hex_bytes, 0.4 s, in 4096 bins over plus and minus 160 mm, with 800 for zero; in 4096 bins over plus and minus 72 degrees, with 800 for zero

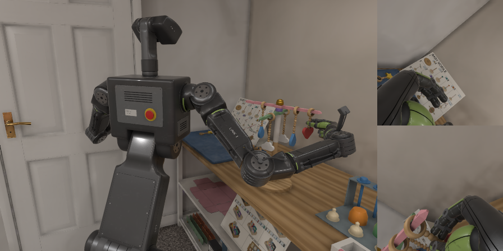R 495 257 973, -46 1 89, 89 4 46, 5, tips 15 36 125, 23 56 125, 6 56 125, -10 43 56, -22 42 51. L -62 258 1479, 97 0 -25, -25 2 -97, 30, tips 15 -24 125, 24 -70 125, 7 -69 125, -10 -40 66, -22 -39 59. Base. Camera 1383, 0 27 96, 100 0 0

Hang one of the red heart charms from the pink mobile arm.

8027FD804800800800DD87F374282580D88281D8078858238008008008008008008007FF7FC800800800AF0800800800800800800800800800800800800800800800800800800
